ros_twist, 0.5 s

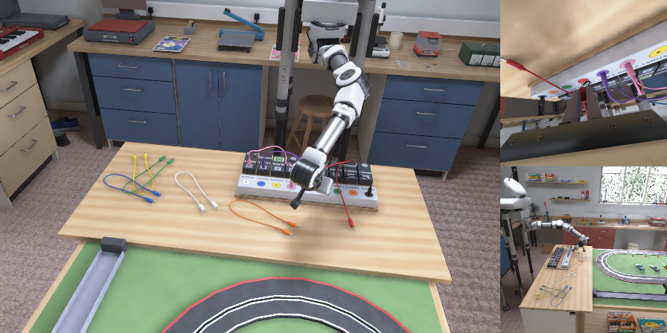R 753 25 102, -68 22 -70, -31 -95 0, 12. Base. Camera 1771 -43 890, -80 -12 -58, -17 99 2

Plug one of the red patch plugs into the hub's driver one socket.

twist: {linear: {x: -0.023, y: 0.009, z: -0.024}, angular: {x: 0.00, y: 0.05, z: 0.00}}
gripper: {position: 0.000}
cmd_vel: {linear: {x: 0.000, y: 0.000}, angular: {z: 0.000}}
